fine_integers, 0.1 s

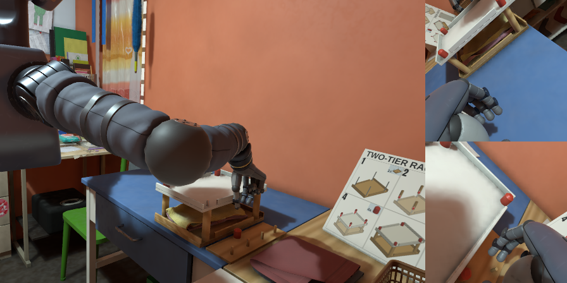R 507 -372 120, 0 1 -100, 98 18 0, 34, tips 14 23 124, 24 71 125, 6 71 125, -10 40 66, -21 39 60. L 555 144 97, 0 0 -100, -1 100 0, 36, tips 15 -22 124, 21 -72 125, 4 -72 125, -12 -73 122, -27 -74 109. Base. Camera -139 -875 432, 70 69 -18, 71 -70 7
50668,-37221,11951,-20167,-24073,-91,3358,1446,2251,12411,2414,7114,12528,626,7104,12515,-993,4037,6619,-2110,3889,5975,55522,14392,9731,-153,31388,-39,3555,1504,-2169,12418,2072,-7235,12545,412,-7213,12530,-1240,-7256,12159,-2742,-7446,10876,0,0,0

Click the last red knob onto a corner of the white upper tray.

50796,-37027,10434,-20736,-23475,-136,3361,1458,2226,12413,2412,7120,12526,624,7111,12512,-999,4068,6599,-2083,3882,5980,55531,14392,9721,-153,31390,-38,3528,1526,-2191,12422,2068,-7198,12542,416,-7153,12524,-1237,-7264,12156,-2733,-7378,10875,25,-1,-1
